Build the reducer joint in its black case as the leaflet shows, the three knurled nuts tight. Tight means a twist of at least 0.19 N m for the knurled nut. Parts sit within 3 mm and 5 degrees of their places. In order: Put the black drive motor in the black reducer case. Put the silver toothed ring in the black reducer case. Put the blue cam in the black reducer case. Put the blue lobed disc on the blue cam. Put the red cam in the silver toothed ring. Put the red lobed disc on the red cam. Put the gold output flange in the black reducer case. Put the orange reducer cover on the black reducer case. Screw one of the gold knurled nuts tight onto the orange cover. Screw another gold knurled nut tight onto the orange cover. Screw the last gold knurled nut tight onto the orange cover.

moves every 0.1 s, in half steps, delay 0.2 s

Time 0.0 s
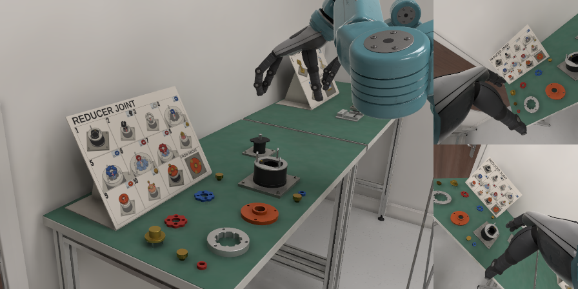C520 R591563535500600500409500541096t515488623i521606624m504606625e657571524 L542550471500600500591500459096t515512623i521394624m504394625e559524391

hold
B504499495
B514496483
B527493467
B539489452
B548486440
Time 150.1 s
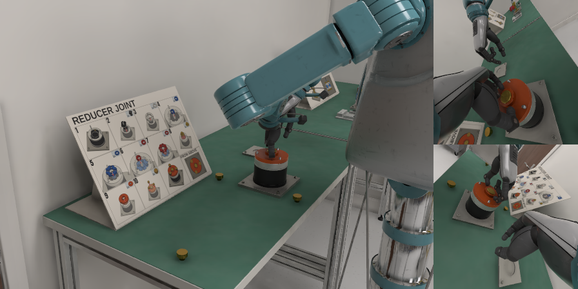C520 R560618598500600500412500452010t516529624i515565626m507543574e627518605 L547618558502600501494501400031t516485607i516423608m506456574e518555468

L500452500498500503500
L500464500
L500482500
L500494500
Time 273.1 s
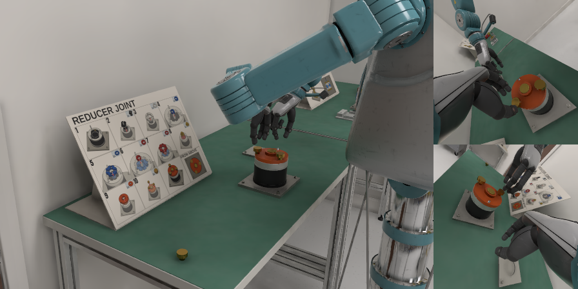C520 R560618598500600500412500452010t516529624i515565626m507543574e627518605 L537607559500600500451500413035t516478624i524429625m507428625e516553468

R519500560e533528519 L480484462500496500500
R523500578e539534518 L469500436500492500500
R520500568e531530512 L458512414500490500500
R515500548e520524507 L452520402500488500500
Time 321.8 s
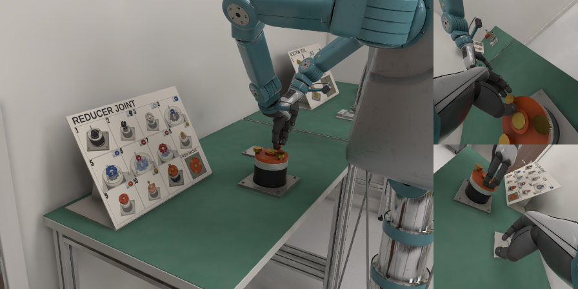C520 R565618616500600500412500452010t516529624i515565626m507543574e636526609 L553614568500600500459500409025t515473624i524433626m506433626e521509508

L500500500500480500500
L500500500500480500500
L502500501500480500500
L503500500500474500500e498508499
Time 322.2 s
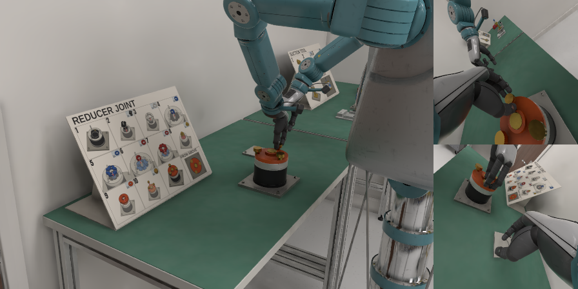C520 R565618616500600500412500452010t516529624i515565626m507543574e636526609 L553614568500600500474500403025t515473624i524433626m506433626e522508509

L502500501500442500500e491526491
L500502500500408500500e485560482
L500500500500394500500e487596476
L500500497500392500500e504614483
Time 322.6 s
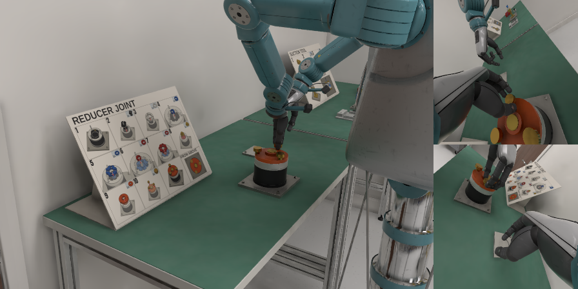C520 R565619616500600500412500452010t516529624i515565626m507543574e636526609 L553614568500600500505500400026t515474624i524433626m506433626e521514507

L497500498500390500500e528606502
L498500499500388503500
L502502501500390503500
L502500504502390501500e568550543
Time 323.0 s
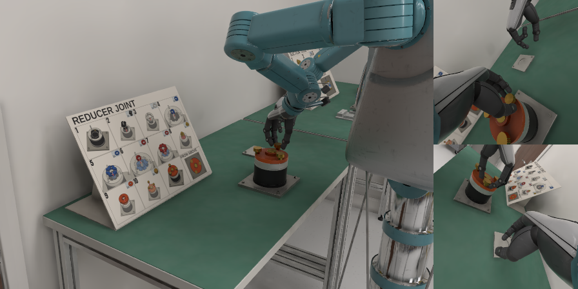C520 R565618616500600500412500452010t516529624i515565626m507543574e636526609 L553614567501600500575499434026t515474624i524433626m506433626e525535507

L500500503502390501500
L500500503500394503500t500497500i500504500m500504500
L502500501500414503500t500495500i500506500m500506500e563544518
L501500498500440500500i500506500
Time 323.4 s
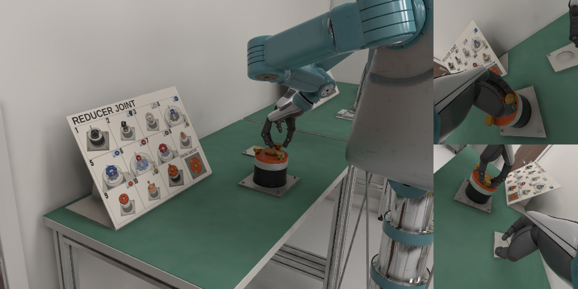C520 R565618616500600500412500452010t516529624i515565626m507543574e636526609 L553614568500600500599500517025t515473624i524433626m506434626e540545515

L500502497500470500500t500498500m500501499
L500502500502496501500t501494498i499504498m500503498
L500500500502524501500t502486496i498506497m500506497
L499500502500550500500t502482494i498509497m500508497
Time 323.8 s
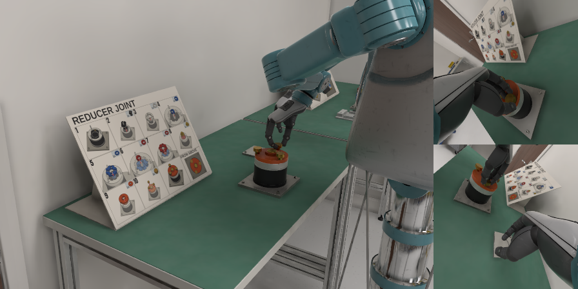C520 R565618616500600500412500452010t516529624i515565626m507543574e636526609 L553614567500600500590500543019t515471625i525438626m506437625e545549516

L497500500500578500500
L497500500500598500500i498510497
L499500502500608500500e429460462
L499500502500610500500
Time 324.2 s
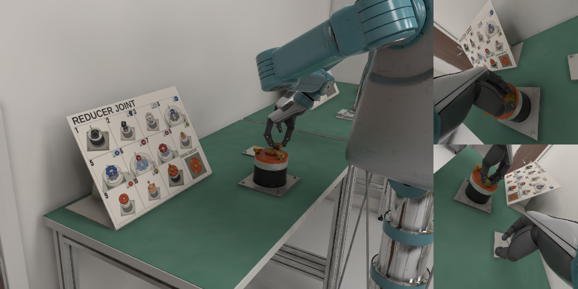C520 R566618616500600500412500452010t516529624i515565626m507543574e636526609 L553614567500600500600500502016t516469624i524438625m506439625e535546511

L499500502500610500500e432450454
L499500502500610500500
L500500500500610500500e446446455
L500500500498610499500
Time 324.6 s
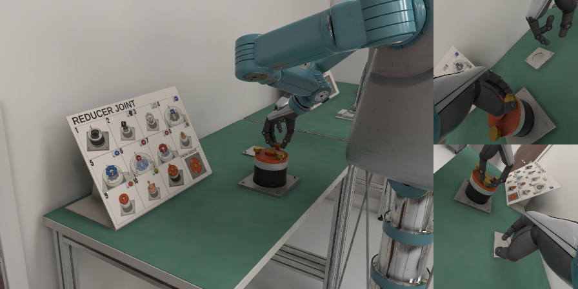C520 R565618616500600500412500452010t516529624i515565626m507543574e636526609 L553614567499600500571500430016t516470624i523438625m506439625e521536501

L500500500498612499500e469434478
L503500500500612497500
L503500500500610497500
L502498504501600498500
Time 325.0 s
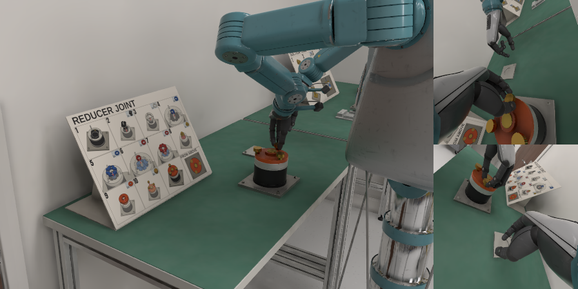C520 R565619616500600500412500452010t516529624i515565626m507543574e636526609 L553614567499600500498500400016t516469624i523437625m506438625e515522497

L500498503501574498500e545442561
L500498500498546499500
L501498498497534500500e512496514
L501498498500530500500
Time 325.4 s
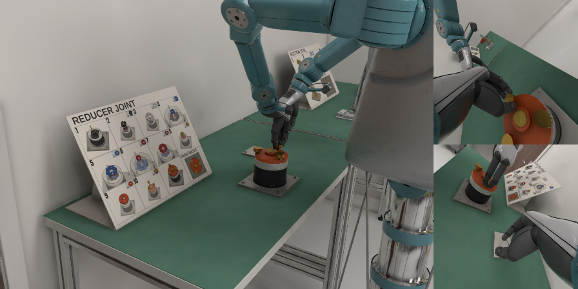C520 R566618616500600500412500452010t516529624i515565626m507543574e636526609 L553614568500600501439501420017t516470624i523438625m506439625e522510509

L501498498500530500500
L501500498500530500500e507508507
L503498500500536500500e504518505
L504498501500562500500e509538509
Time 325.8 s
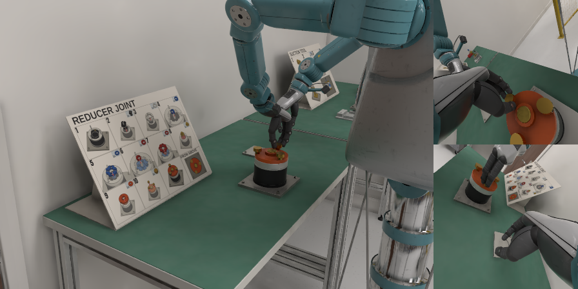C520 R565618616500600500412500452010t516529624i515565626m507543574e636526609 L553614568500600500423500436016t515469624i523437625m506439625e524511511

L504498501500592500500e520564517
L503498500500606500500t500483494i499509497e538578529
L502498501499606502500e558582536
L500498500499586502500
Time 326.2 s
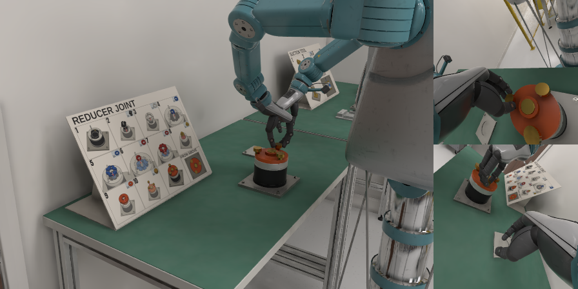C520 R565619616500600500412500452010t516529624i515565626m507543574e636526609 L553614568500600501401500483017t515470624i523438625m506439625e528523514

L501498498498562499500e559546532
L501498498500534500500t501486496i499508498m500506498
L501498498500512500500t501488497i499506498m500505498
Lt502485496i499507498m500506498
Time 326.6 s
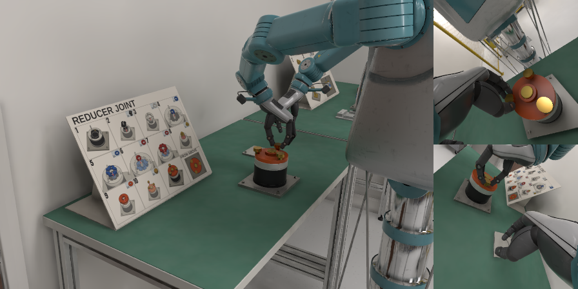C520 R566619616500600500412500452010t516529624i515565626m507543574e636526609 L553614568500600500408500540017t514470624i524438625m506438625e539533520

Lt502483495i499508497m500507497
Lt502486496i499506498m500505498
Lt501496499i499502499m500502499
Lt500501500i500499500m500499500
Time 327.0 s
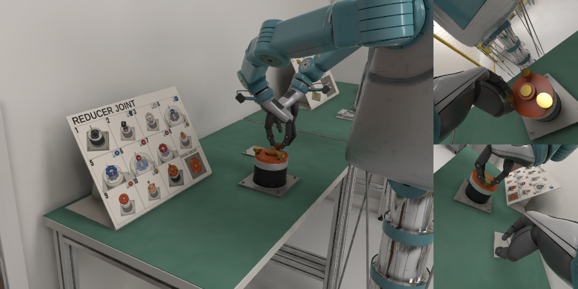C520 R565618616500600500412500452010t516529624i515565626m507543574e636526609 L553614567500600500409500541018t514471624i524438625m506438625e540533520

Lt500501500i500499500m500499500
Lt500502500i500498500m500498500
Lt500502500i500497500m500497500
hold
Li500497500m500497500
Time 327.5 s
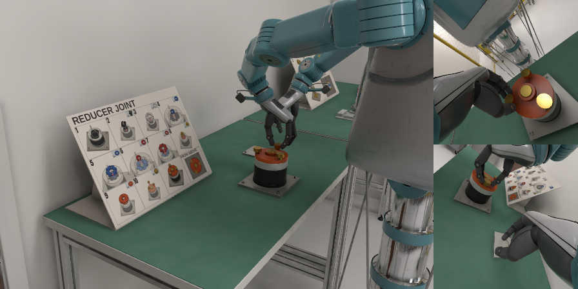C520 R565618616500600500412500452010t516529624i515565626m507543574e636526609 L553614567500600500409500541023t514473624i524436625m506436625e539533520

L500500500500496500500t501500500
L500502500500478500500e475502480
L499502502500454500500t501500500
L499500502500424500500
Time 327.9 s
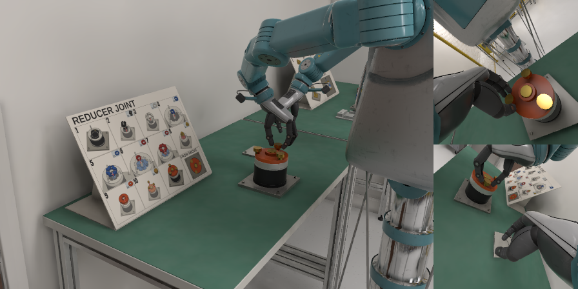C520 R566618616500600500412500452010t516529624i515565626m507543574e636526609 L553614567500600500405500531026t514474624i524433625m506433625e537533518

L500500500502400501500
L500498500503390500500
L501498498501388498500
L503498500501390498500
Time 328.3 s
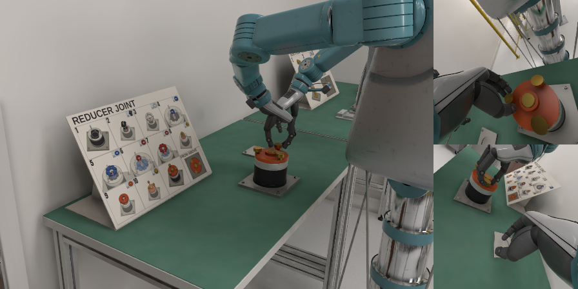C520 R565618616500600500412500452010t516529624i515565626m507543574e636526609 L553614568499600500408499461026t515474624i524433625m506433625e521528505

L504498501502398497500
L501500498502428497500
L497500498500460500500t502500500
L498498499500478500500e515478518
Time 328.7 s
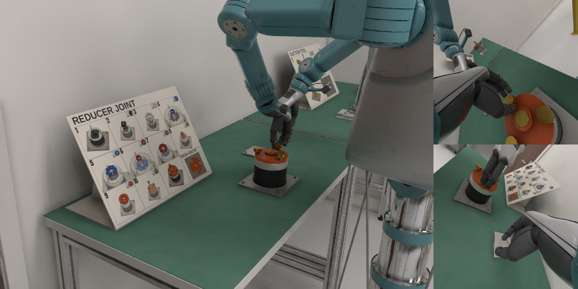C520 R566618616500600500412500452010t516529624i515565626m507543574e636526609 L554614568500600500446500416026t514474624i524433625m506433625e520512506

L499498502500484500500e500496500
L497502500500486500500
L500502497499484502500
L501500498500484500500t499500500
